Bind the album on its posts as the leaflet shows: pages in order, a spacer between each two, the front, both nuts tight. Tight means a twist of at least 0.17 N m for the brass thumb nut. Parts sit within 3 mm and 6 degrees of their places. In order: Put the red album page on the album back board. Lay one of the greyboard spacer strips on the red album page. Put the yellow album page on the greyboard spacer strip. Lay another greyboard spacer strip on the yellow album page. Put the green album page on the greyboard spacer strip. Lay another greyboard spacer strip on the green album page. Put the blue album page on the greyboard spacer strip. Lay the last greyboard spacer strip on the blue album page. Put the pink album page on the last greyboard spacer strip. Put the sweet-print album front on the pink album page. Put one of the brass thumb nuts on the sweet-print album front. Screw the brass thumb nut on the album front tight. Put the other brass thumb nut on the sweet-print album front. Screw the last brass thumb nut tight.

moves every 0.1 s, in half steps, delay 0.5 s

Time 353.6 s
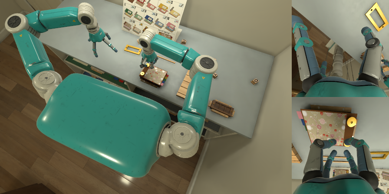C570 R492680365500600501463500593032t500478623i522500623m500522623r478500623e554629324 L421662387500600500545500589124t500569623i594500610m500431623r404500608e350611371

R520476467
hold
hold
R499498498
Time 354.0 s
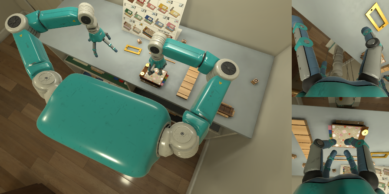C570 R503668348500600501463499593032t500478623i522500623m500522623r478500623e569625315 L421662387500600500545500589124t500569623i594500610m500431623r404500608e350611371

hold
hold
hold
hold
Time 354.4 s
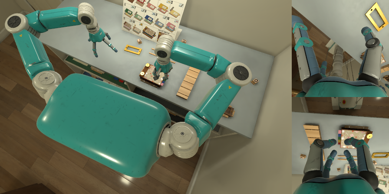C570 R507665342500600500463500593032t500478623i522500623m500522623r478500623e572624313 L421662387500600500545500589124t500569623i594500610m500431623r404500608e350611371

hold
hold
hold
hold
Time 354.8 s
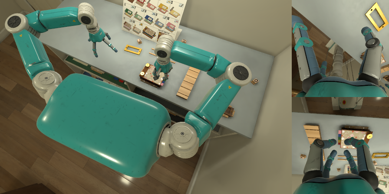C570 R507665342500600500463500593032t500478623i522500623m500522623r478500623e572624313 L421662387500600500545500589124t500569623i594500610m500431623r404500608e350611371

hold
hold
hold
hold
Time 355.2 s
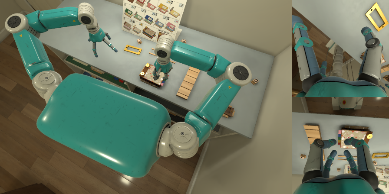C570 R507665342500600500463500593032t500478623i522500623m500522623r478500623e572624313 L421662387500600500545500589124t500569623i594500610m500431623r404500608e350611371

done
